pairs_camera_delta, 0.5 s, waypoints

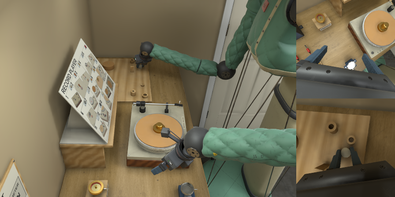R -55 -228 1809, -23 40 89, 91 -23 34, 29. L 64 222 919, -40 46 80, 69 -43 59, 110. Base. Camera 1790, 4 -78 -62

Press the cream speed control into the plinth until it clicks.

R: position x=+0 y=+0 z=+0 grip=-29 | L: position x=+0 y=+0 z=+0 | base forward=+0 left=+0 turn_left=+0.0
